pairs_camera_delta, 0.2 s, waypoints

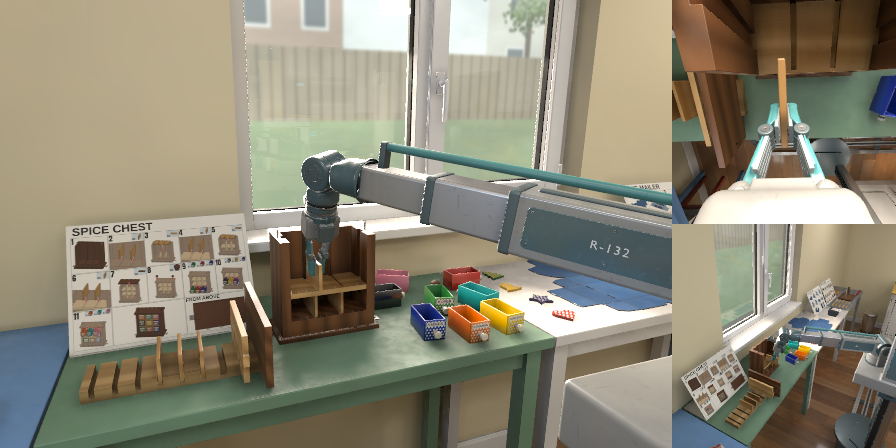R -44 94 1014, -10 87 48, 94 -8 34, 7. Base. Camera 1318, 0 -97 -23

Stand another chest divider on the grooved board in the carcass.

position x=-9 y=+4 z=+80 rotation rx=+1.5 ry=+0.5 rz=+0.3 grip=-7 | base forward=+0 left=+0 turn_left=+0.0
